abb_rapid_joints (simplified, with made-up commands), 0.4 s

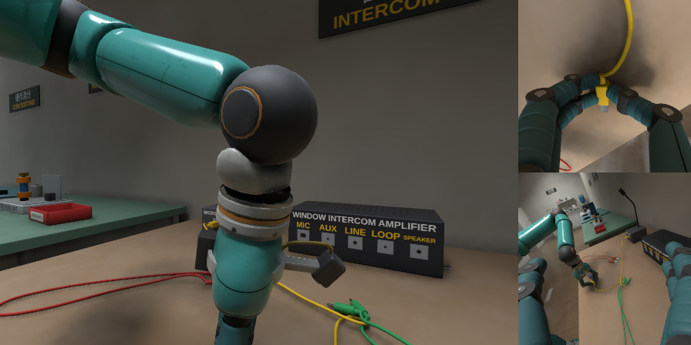R joints 51 50 21 103 -59 80 -109, 482 -215 343, 19 98 -7, 94 -20 -29, 126, tips 0 -75 146, 12 74 147, -12 74 147. L joints 111 61 -100 132 79 -80 123, 374 182 16, 9 22 -97, -88 -44 -18, 5, tips 0 9 142, 12 -12 145, -12 -13 145. Torso joints 425. Base. Head 29 2. Camera 181 44 208, 87 48 -3, 48 -88 0
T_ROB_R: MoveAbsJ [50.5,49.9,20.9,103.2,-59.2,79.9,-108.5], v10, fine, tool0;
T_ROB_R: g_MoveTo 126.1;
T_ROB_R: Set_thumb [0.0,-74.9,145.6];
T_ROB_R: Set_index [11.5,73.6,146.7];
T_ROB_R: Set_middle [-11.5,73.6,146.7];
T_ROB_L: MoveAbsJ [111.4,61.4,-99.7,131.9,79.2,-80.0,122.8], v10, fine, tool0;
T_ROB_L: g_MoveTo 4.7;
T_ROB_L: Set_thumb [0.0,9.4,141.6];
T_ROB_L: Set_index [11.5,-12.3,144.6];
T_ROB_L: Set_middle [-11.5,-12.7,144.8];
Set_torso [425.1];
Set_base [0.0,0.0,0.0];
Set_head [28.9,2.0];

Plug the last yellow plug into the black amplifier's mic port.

T_ROB_L: MoveAbsJ [111.9,61.7,-99.3,132.2,80.0,-80.4,122.7], v20, fine, tool0;
T_ROB_L: g_MoveTo 0.0;
T_ROB_L: Set_thumb [0.0,-12.6,129.7];
T_ROB_L: Set_index [11.5,6.7,136.6];
T_ROB_L: Set_middle [-11.5,8.2,136.1];
Set_base [0.2,0.1,0.0];
